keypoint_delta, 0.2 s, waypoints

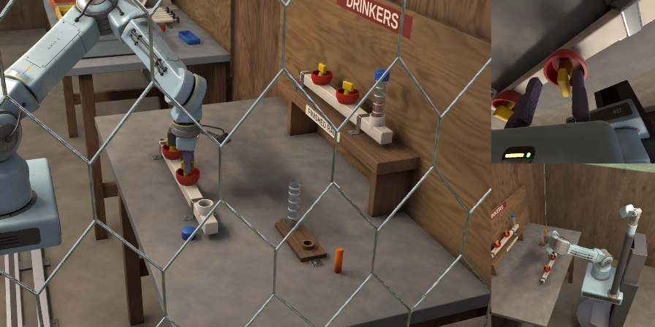R -129 698 1396, 0 100 0, -7 0 -100, 44. Base. Camera 787, 1 44 90, 100 -1 0

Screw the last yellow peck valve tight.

R505500491479500502522500497 B500500500
